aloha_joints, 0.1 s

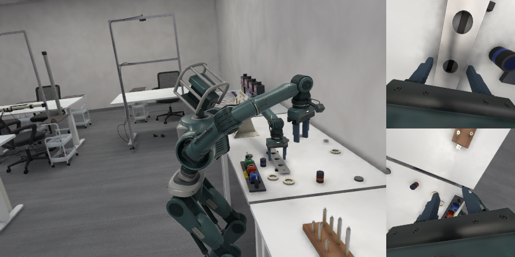R joints 137 31 -117 65 -54 106 65, 500 -245 329, 1 1 -100, -57 -82 -1, 49. L joints 105 50 -110 117 -85 78 -9, 398 198 24, -1 0 -100, -96 -28 1, 73. Torso joints 319. Base. Camera 439 -1316 747, -31 89 -32, 95 29 -11
[1.829, 0.880, -1.919, 2.050, -1.485, 1.369, -0.152, 0.66, 2.391, 0.542, -2.040, 1.136, -0.947, 1.855, 1.129, 0.44, 0.319, 0.000, 0.000, 0.000]

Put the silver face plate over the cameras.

[1.829, 0.880, -1.918, 2.051, -1.485, 1.369, -0.152, 0.30, 2.391, 0.543, -2.039, 1.136, -0.947, 1.855, 1.129, 0.44, 0.319, 0.000, 0.000, 0.000]
